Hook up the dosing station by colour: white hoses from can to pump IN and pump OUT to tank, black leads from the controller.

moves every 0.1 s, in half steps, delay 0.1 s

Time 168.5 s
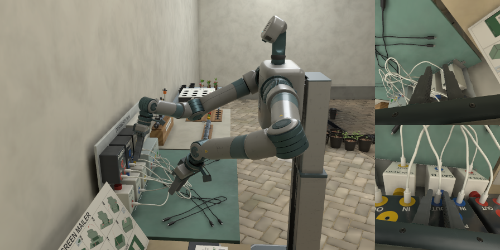C518 R435671644475595482491479403022e507631716 L481676572457581539434501425025e572593495

R580466568504434500500
R587484581504418500500
R588494587504410500500
R588498587504408500500
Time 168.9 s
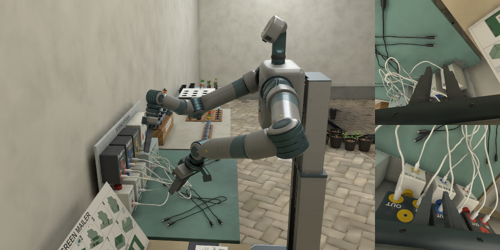C518 R447666655482595476527482405022e509633730 L481676572457581539434500425025e572593495

R588500587504406502500
R588502589504406502500
R588502589504406502500e523478602
R588504591504406502500e523464604
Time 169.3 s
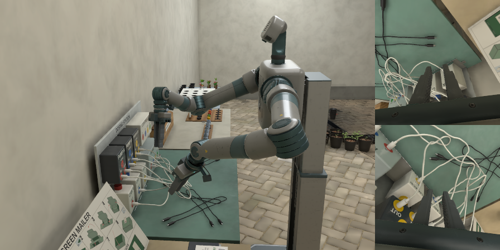C518 R461666669494596472572485432022e513634748 L481676572457581539434500425025e572592495

R586508593502406502500e527468598
R586512593502408502500
R586516593500408502500e533474585
R584520594500408502500e535468585
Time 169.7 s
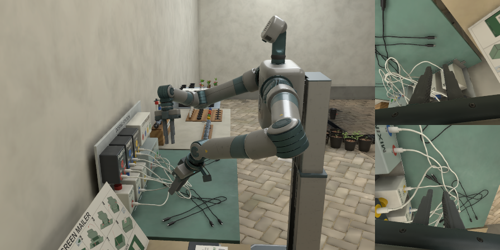C518 R475668684506596474597488478022e518630765 L481676572457581539434501425025e572592495

R584524594500406502500e539474580
R584530594498408502500e544488572
R584534594498408502500
R582538594496408502500
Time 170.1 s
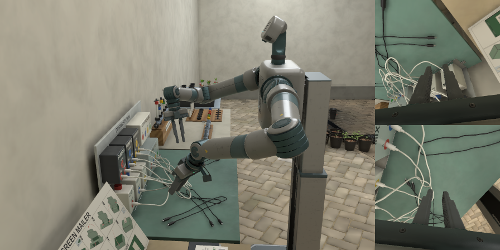C518 R489672700517597481595490531022e525626779 L481676572457581539434501425025e572593495

R583542596496408502500
R583546596496408502500
R581550596496408502500
R580556594496408502500
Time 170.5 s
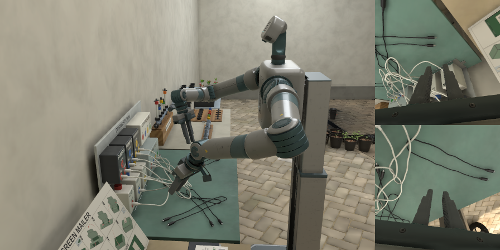C518 R502680715523597489566493575022e534626790 L481676572457581539434500425025e572593495

R579558594496408502500
R579562594496406500500
R579564594496406500500
R579564594496408498500
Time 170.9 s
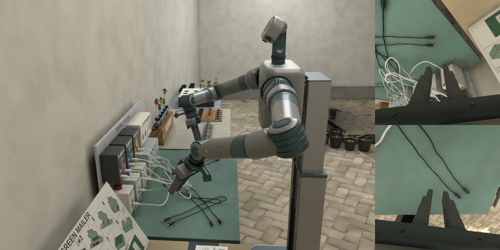C518 R515690731524597500518495598022e546627800 L481676572457581539434500425025e572593495

R579564594496408498500
R577564594496408498500
R574564591494410499500
R563564578496424496500
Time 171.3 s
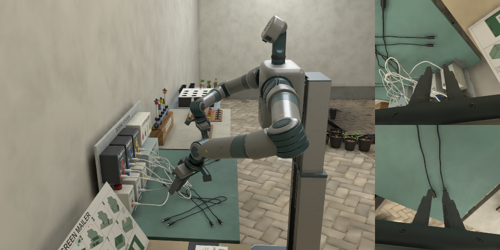C518 R528701747522597510466498594022e559626808 L481676572457581539434500425025e572593495

R549560559498442496500
R530544537500464498500
hold
hold
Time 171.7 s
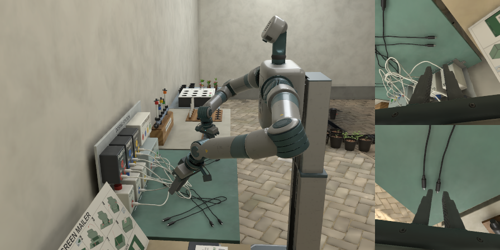C518 R535710756519597516438500578022e569625813 L481676572457581539434500425025e572593495

hold
hold
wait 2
R502522500
R500542498498500500500
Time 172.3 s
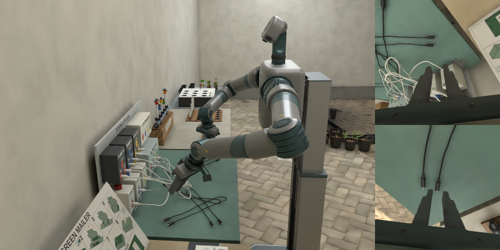C518 R535711756519597516437500577022e569625813 L481676572457581539434500425025e572593495

R500554500
R500550500
R502540500
R500526500
